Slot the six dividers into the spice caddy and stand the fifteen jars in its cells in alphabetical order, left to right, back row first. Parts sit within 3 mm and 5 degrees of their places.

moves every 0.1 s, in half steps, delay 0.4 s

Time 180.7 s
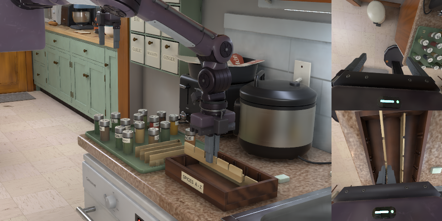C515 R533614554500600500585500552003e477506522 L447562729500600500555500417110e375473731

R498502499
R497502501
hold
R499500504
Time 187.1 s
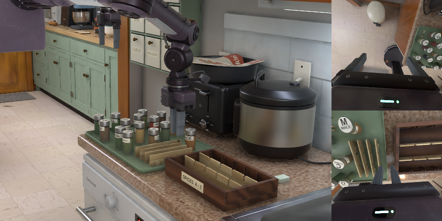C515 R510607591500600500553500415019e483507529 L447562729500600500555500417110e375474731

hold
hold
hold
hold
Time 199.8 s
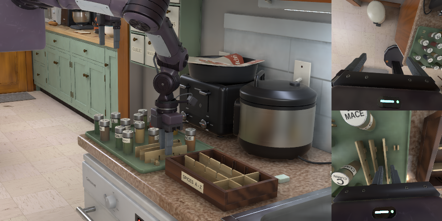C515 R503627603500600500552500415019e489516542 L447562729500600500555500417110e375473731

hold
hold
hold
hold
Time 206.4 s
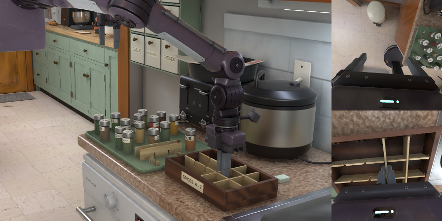C515 R541624552500600500552500414003e482512529 L447562729500600500555500417110e375473731

hold
hold
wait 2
R498486499
R498466499
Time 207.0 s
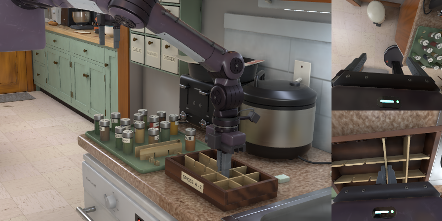C515 R541624552500600500552500414013e483512529 L447562729500600500555500417110e375473731

R494446506
R485428518
R472434537500500500503
R455460560e496486492
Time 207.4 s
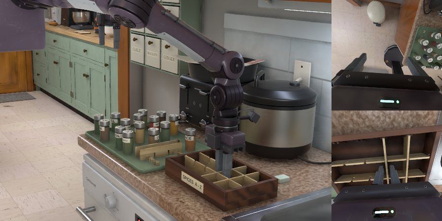C515 R541623552500600500552500414016e482512529 L447562729500600500555500417110e375473731

R442484577e503490503
R441494581
R438498582
R437500579
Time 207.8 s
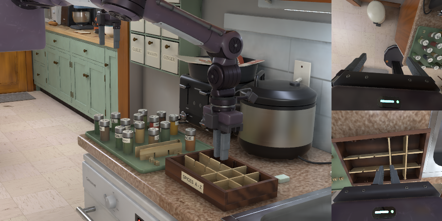C515 R538610556500600500552500414016e479508524 L447562729500600500555500417110e375473731

R437498579
R437498579502500501500
R439498580
R441498581e530500547
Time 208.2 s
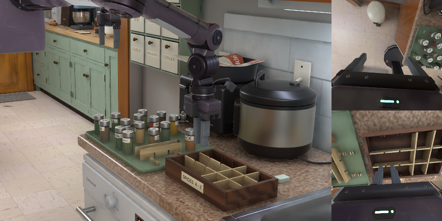C515 R524608576500600499552499414019e480507525 L447562729500600500555500417110e375474731

R443500575
R450500567
R457504554
R467506539
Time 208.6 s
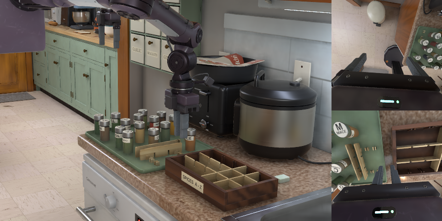C515 R512608591500600500551500414019e483508530 L447562729500600500555500417110e375474731

R478506524
hold
hold
hold
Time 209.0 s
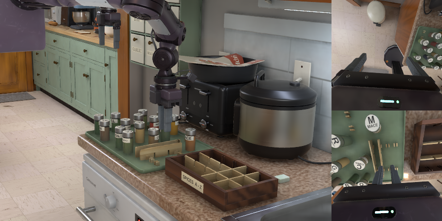C515 R501609607500600500552500414019e489509541 L447562729500600500555500417110e375474731

hold
hold
hold
hold
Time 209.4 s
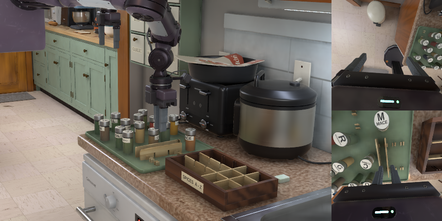C515 R499609609500600500552500414019e490510542 L447562729500600500555500417110e375474731

hold
R499522497
R499548497
R499562497
R498562499e507522528
R498550499
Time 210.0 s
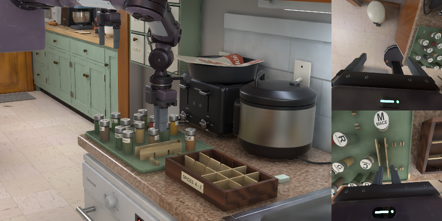C515 R499609609500600500552500414019e490510542 L447562729500600500555500417110e375474731

R498534499
R496516499
R498502499
hold
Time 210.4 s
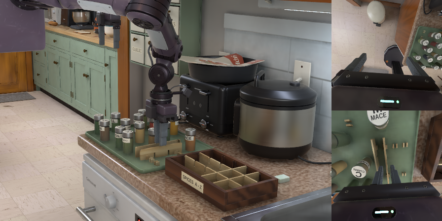C515 R499622609500600500552500414019e491514546 L447562729500600500555500417110e375474731

R499498497500498500481
hold
hold
hold
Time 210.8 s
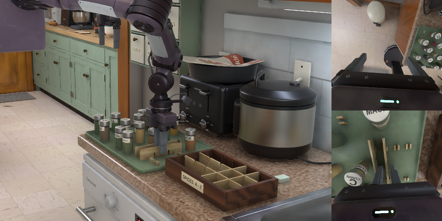C515 R499627609500600500552500414019e491516547 L447562729500600500555500417110e375474731

hold
hold
hold
hold
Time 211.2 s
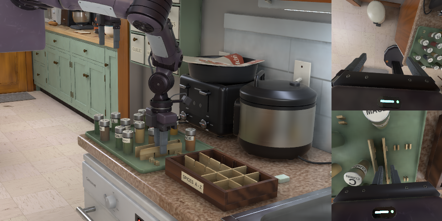C515 R499627609500600500552500415019e491516547 L447562729500600500555500417110e375474731

hold
hold
R496476499
R499450497
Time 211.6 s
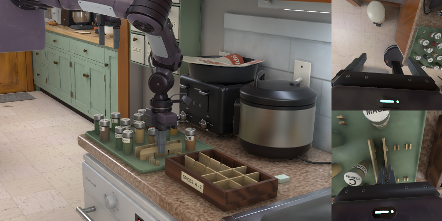C515 R499627609500600500552500415003e491516547 L447562729500600500555500417110e375474731

R509428488
R519420471
R536440447
R553468426e480478456
R561486416
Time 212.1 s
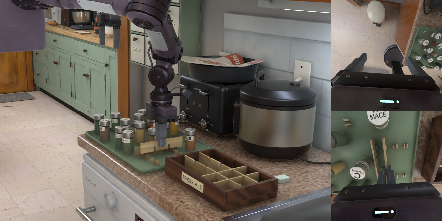C515 R500617608500600500552500415003e490512543 L447562729500600500555500417110e375474731

R565496415
R563500414
R561498416
R560498418498502499500
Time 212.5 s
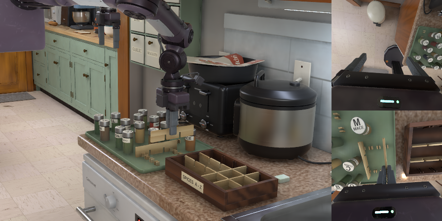C515 R509608596500600500552500415003e486508534 L447562729500600500555500417110e375474731

R557500421
R548502432
R536506449
R521514471
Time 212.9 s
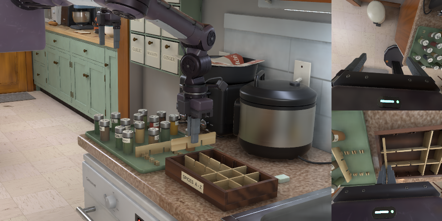C515 R526609574499600500552501414003e480507525 L447562729500600500555500417110e375474731

R506520489e512498515
R498514499e507500511
R497502501501500498500e504502506
hold
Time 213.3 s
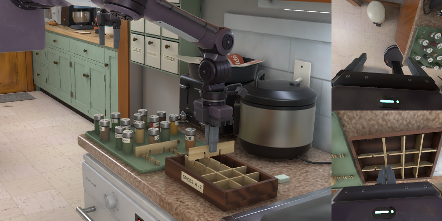C515 R534610563499600500552500414003e480508525 L447562729500600500555500417110e375474731

hold
hold
hold
R497496503
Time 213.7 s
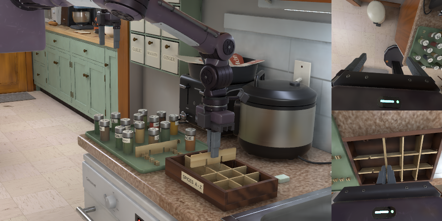C515 R535613562500600500552500414003e480507525 L447562729500600500555500417110e375473731

hold
hold
hold
R496500501499500504500
R495500502495500507500
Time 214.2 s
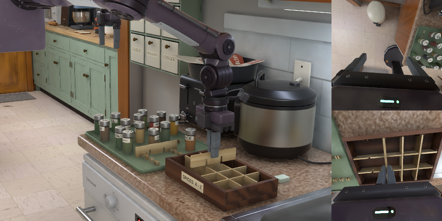C515 R535613562500600500552500414003e480508526 L447562729500600500555500417110e375474731

R497502503495500507500
R497502503496500505500
R495504502497500503500
R496506501
